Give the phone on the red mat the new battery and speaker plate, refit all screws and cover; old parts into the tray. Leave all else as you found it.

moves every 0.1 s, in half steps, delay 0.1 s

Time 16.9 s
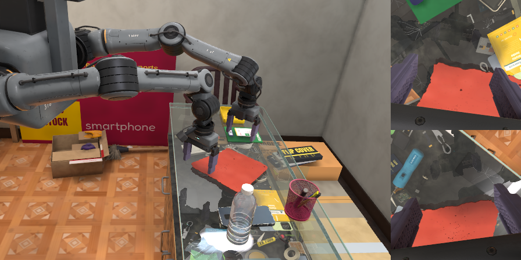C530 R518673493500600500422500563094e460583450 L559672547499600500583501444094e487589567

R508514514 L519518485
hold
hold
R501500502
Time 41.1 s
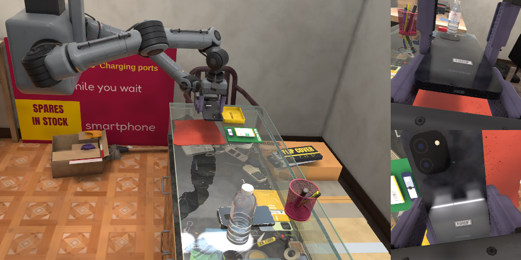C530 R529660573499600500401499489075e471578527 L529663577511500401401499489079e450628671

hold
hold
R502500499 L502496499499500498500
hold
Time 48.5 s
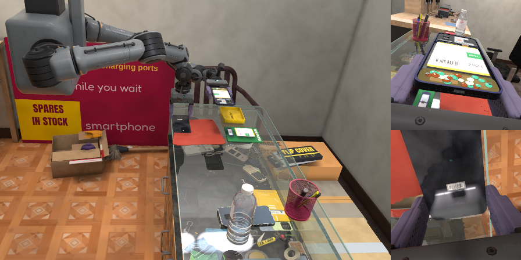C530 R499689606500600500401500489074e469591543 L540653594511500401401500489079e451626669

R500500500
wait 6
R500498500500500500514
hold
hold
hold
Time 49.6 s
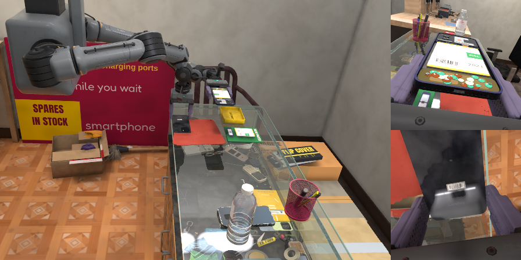C530 R499689606500600500401500489074e469591543 L540653594511500401401500489079e451626669

hold
hold
R502490499
R502472496
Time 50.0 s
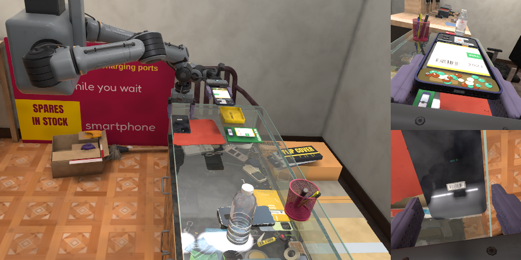C530 R499689606500600500401500489088e469591543 L540653594511500401401500489079e451626669

R503454485500500500506
R506444467
R511438450
R512436436
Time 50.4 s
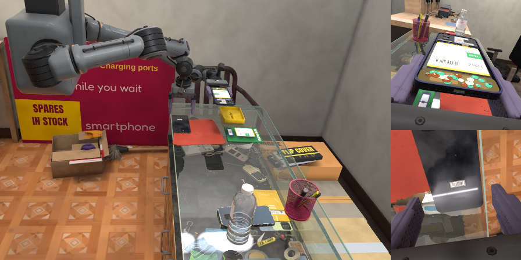C530 R499680602500600500401500489088e470585538 L540653594511500401401500489079e451626669

R512434429e503446427
R513432426
R516432427
R520432429
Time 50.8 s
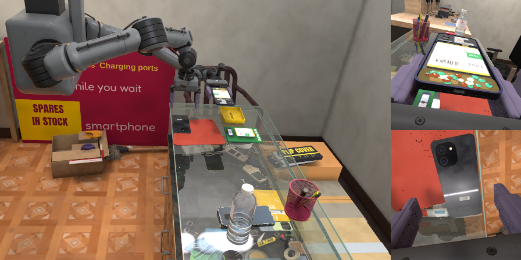C530 R502665587500600500401500489094e470574523 L540653594511500401401500489079e451626669

R534438437e480448461 L496502493
R558448451e481458490 L490508483
R577462470e489484522 L480516472
R586482490e500510553 L471524461
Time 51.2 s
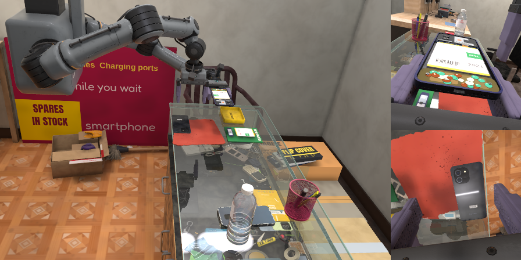C530 R510651573500600500401500489094e467564514 L539654592511500401401500489079e451626670

R580494503e502524565 L467528454
R560500505e501524559 L465530451
R537502504 L468526456
R517502502 L477518467
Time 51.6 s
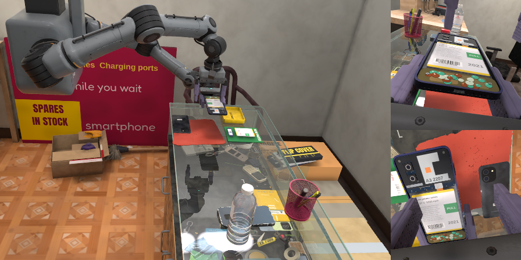C530 R527649572499600500401499489094e467568526 L532660582511500401401500489079e450628671

L487510482
L494504494
hold
hold
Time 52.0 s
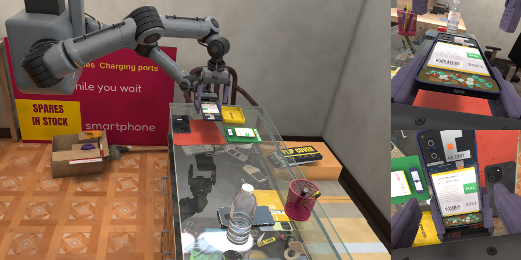C530 R529649572500600500401500489094e467569529 L528663577511500401401500489079e450628671

hold
R500514500
R500530500
R497536499
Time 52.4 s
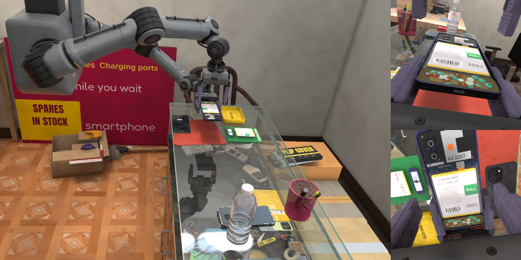C530 R529651572500600500401500489094e467569528 L528663577511500401401500489079e450628671

R499534498
R500532500
R501530502
R501518502
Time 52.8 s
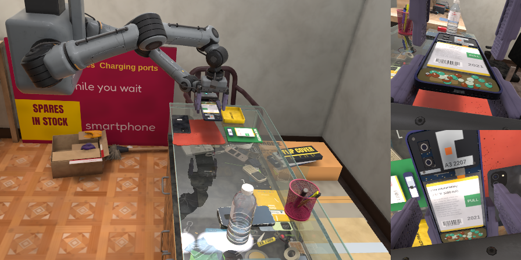C530 R529659572500600500401500489094e469573527 L528663577511500401401500489079e450628671

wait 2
R500498500500500500495
hold
R500500500500500500495
hold
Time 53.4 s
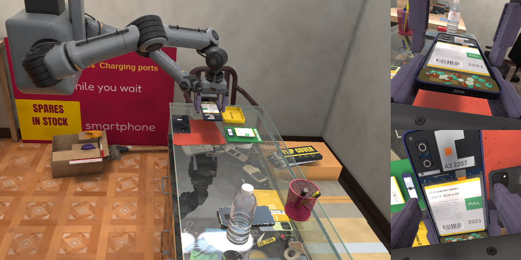C530 R529660572500600500401500489094e470575527 L528663577511500401401500489079e450628671

R500500500500500500495
hold
R500500500500500500495
hold
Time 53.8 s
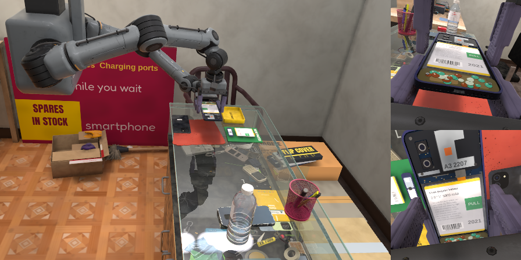C530 R529660572500600500401500489084e470575527 L528663577511500401401500489079e450628671

R500500500500500500495
hold
R500500500500500500495
hold
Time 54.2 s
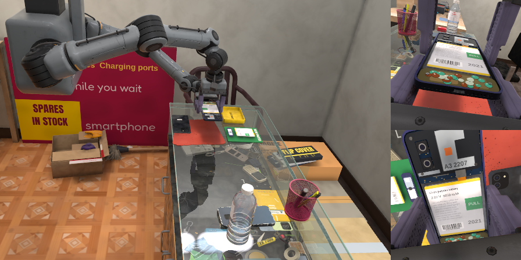C530 R529660572500600500401500489075e470575527 L528663577511500401401500489079e450628671

hold
hold
L502500499500500500515
hold
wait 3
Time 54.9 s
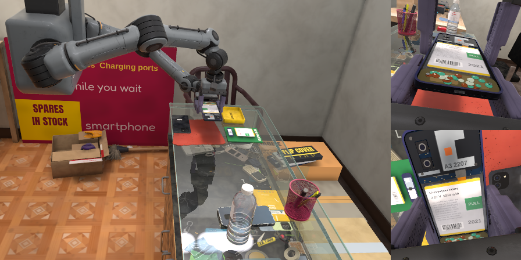C530 R529660572500600500401500489075e470575527 L528663577511500401401500489089e450628670

hold
L498500513
L495500532
L493500561
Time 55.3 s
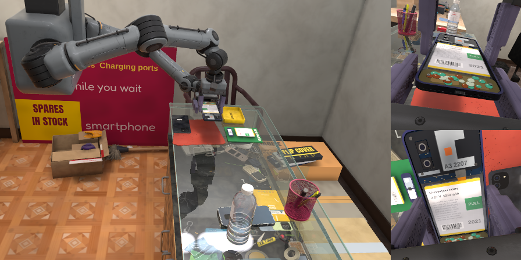C530 R529661572500600500401500489075e470575527 L528663578511500401401500489094e450628671

L491498586
L492494599
R500498500 L495488604
R499508503 L497480605
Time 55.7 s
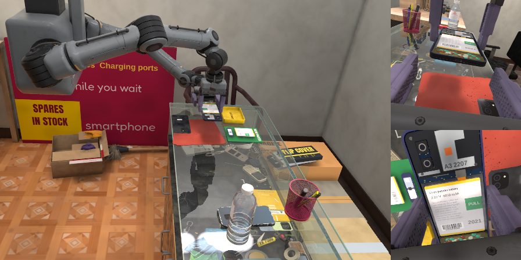C530 R529661572500600500401500489075e470575527 L527662596511500401401500489094e444627680

R497526511 L502472602
R494550522 L506468600
R493570529 L508466599
R492576530 L506468584
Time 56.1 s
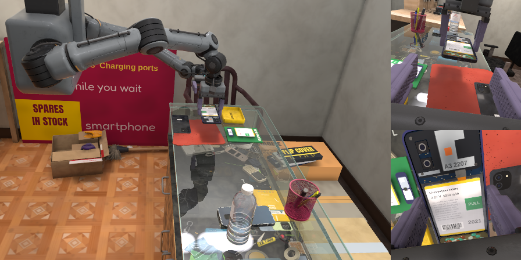C530 R528667575500600500401500489075e471578528 L527657619511500401401500489094e439625687

R493568525 L506476563
R495552516 L505486536
R499538507 L502494512
R499532503
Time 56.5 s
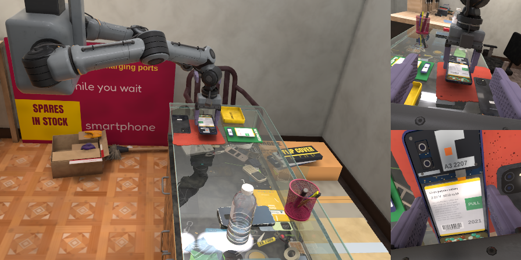C530 R527682580500600500401500489075e472588533 L528651633511500401401500489094e437625689

R500528500 L500500500
R500520500
R500510500
R500506500
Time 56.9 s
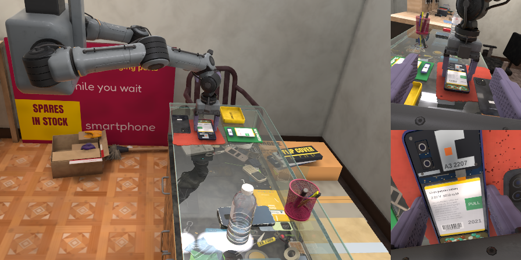C530 R526688581500600500401500489075e473592534 L528651634511500401401500489094e437625689

hold
R500502500
R500500500
hold
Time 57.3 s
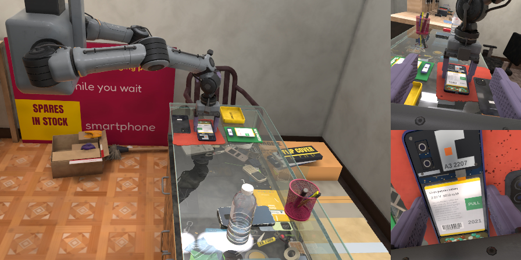C530 R526689581500600500401500489075e473593534 L528651634511500401401500489094e437625689

hold
R500500500500500500515
hold
hold
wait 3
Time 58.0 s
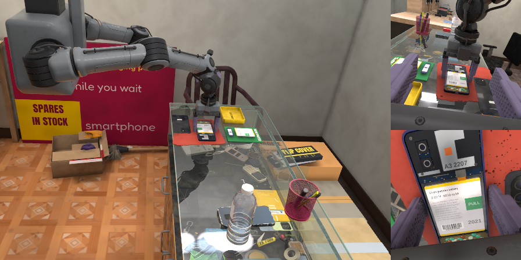C530 R526689581500600500401500489081e473593534 L528651633511500401401500489094e437625689

R500492500
R501476497
R502464492500500500504
R503458485
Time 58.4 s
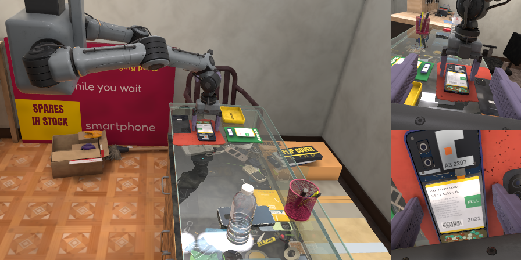C530 R526688580500600500401500489090e473592533 L528651633511500401401500489094e437625689

R503454473
R504450459
R503454457
R504466466
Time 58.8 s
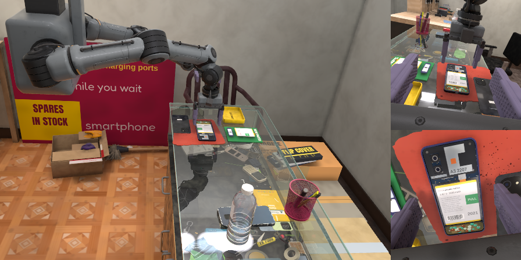C530 R527678576500600500401500489094e473584527 L528651634511500401401500489094e437625689

R503480480
R501492493
hold
hold
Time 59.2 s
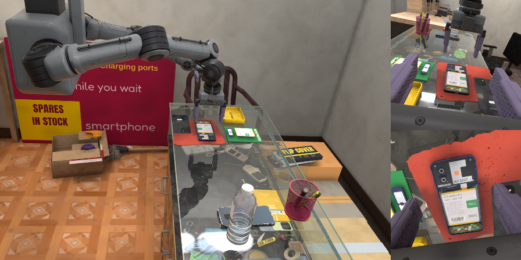C530 R528671569500600500401500489094e473580522 L528651633511500401401500489094e437625689

R500498500 L500498500
R500490500e500492500 L500490500e500492500
R500480500e500480500 L500480500e500480500
R502470499e500470500 L500470500e500468500
R500462500e500462500 L500462500e500462500
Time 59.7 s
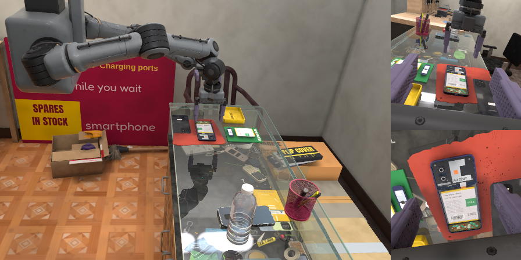C530 R527669569500600500401500489094e473578522 L528649633511500401401500489094e437623689

R500454500e500456500 L500454500e499456503
R500448500e498454501 L500448500e498452504
R501452502e500456500 L500452500e499456503
R500460500e500460500 L500460500e500460500
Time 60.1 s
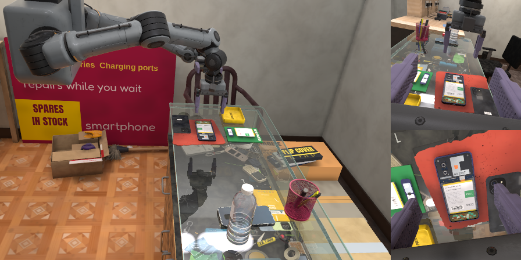C530 R528659569500600500401500489094e472569522 L528639633511500401401500489094e437613690

R500462500e500462500 L500462500e500462500
R500462500e500462500 L500462500e500462500
R500464500e500462500 L500464500e500464500
R500466500e500464500 L500464500e500464500
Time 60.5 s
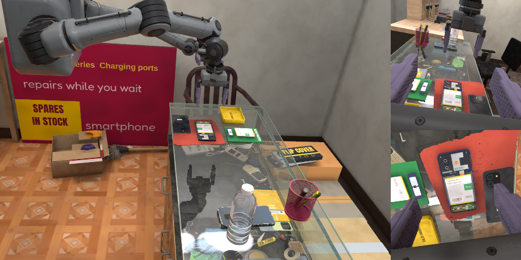C530 R528650569500600500401500489094e472560522 L528630633511500401401500489094e437604690

R500464500e500464500 L500464500e500464500
R500464500e500464500 L500464500e500464500
R500464500e500464500 L500464500e500464500
R500462500e500464500 L500462500e500462500
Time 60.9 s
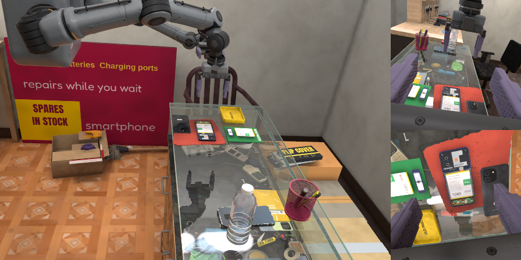C530 R528643569500600500401500489094e472552522 L528623633511500401401500489094e437596690

R500464500e500464500 L500462500e500462500
R500462500e500462500 L500462500e500462500
R500462500e500462500 L500464500e500462500
R500462500e500462500 L500464500e501462497
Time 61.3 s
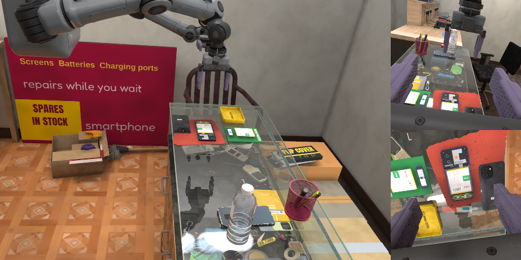C530 R528633569500600500401500489094e472544522 L528613633511500401401500489094e437588690

R500460500e500460500 L500460500e500460500
R500460500e500460500 L500460500e500460500
R500462500e500460500 L501460502e500462500
R500464500e500462500 L500464500e500464500
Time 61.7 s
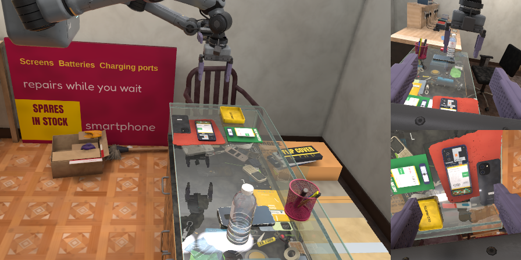C530 R528624569500600500401500489094e472535522 L528604633511500401401500489094e437579690

R500468500e502466499 L499468498e501466497
R500478500e503474501 L500478500e502472495
R500490500 L500490500e501486497
Le500498500
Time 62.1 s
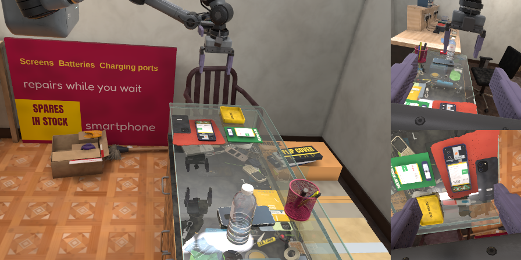C530 R528618569500600500401500489094e473527522 L528598633511500401401500489094e437571689

hold
hold
hold
hold
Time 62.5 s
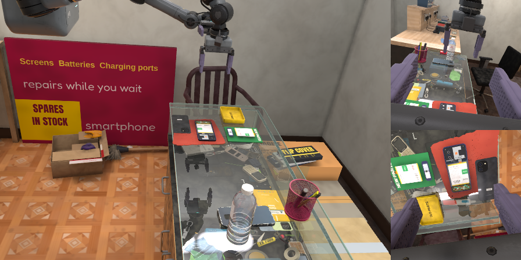C530 R528618569500600500401500489094e473527522 L528597633511500401401500489094e437571689

B499498502
B496495507
B492490515
B488486522
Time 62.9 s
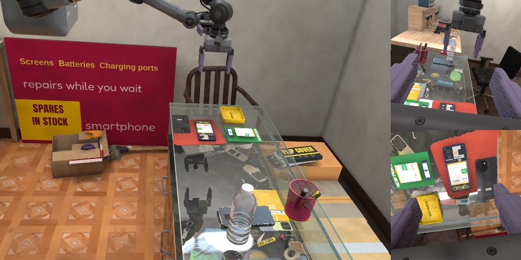C530 R527617570500600500401500488094e473527522 L527597634512500401401500488094e435571689

B484481529
B480476536
B477472543
B474468549
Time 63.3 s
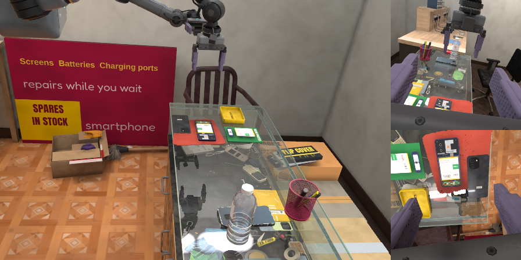C530 R521617574500600500402500480094e471527522 L515597638520500402402500480094e419571685

B472464554
B469460559
B467457564
B464454569
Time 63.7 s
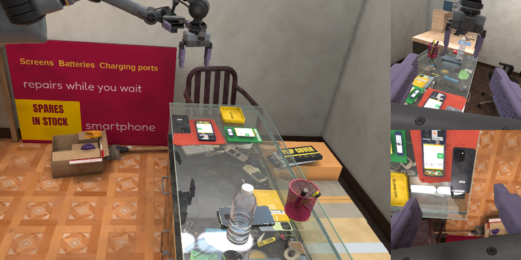C530 R506617581500600500408500461094e467527521 L488597643539500408408500461094e389571673

B463452573
B462450575
B460447578
B459446580
